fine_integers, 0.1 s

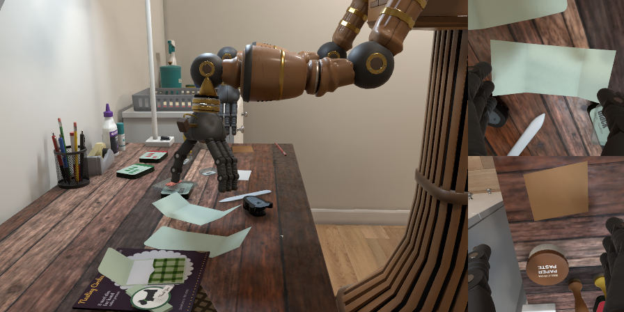R 579 -236 77, 0 0 -100, 0 100 0, 126, tips 0 -75 145, 23 74 147, 0 74 147, -23 74 147. L 591 359 78, 6 21 -98, 89 -46 -4, 121, tips 0 70 144, 23 -68 147, 0 -68 147, -23 -68 147. Camera 459 1236 372, 7 -96 -26, -100 -7 -1
57857,-23632,7681,7,-31402,1,12610,0,-7530,14509,2303,7362,14674,0,7362,14675,-2303,7362,14674,59141,35934,7787,-25530,-15510,-2428,12057,0,7033,14449,2303,-6795,14710,0,-6795,14710,-2303,-6798,14670

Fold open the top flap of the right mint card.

57873,-23682,7670,-2,-31410,4,12610,0,-7528,14510,2303,7360,14675,0,7360,14675,-2303,7360,14675,56296,35329,11842,-25518,-15493,-2353,12610,0,7591,14513,2303,-7448,14716,0,-7448,14716,-2303,-7369,14734
